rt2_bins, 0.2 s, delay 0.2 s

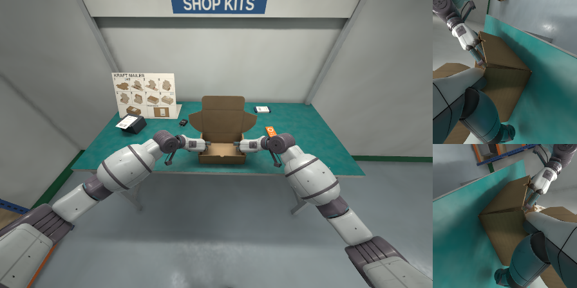R 732 -165 828, 68 -1 -73, 2 100 0, 38, tips 21 28 153, 30 86 155, 6 86 154. L 739 101 829, 69 -1 -73, 2 100 1, 37, tips 21 -28 153, 29 -85 154, 7 -86 154. Base. Head 0 48. Camera 179 1 1456, 67 0 -74, 0 -100 0

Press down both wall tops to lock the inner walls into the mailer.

0 128 128 128 128 128 128 206 128 128 128 128 129 128 128 129 128 129 127 127 128 128 128 183 128 128 128 128 127 129 127 127 128 128 128 128 128 128
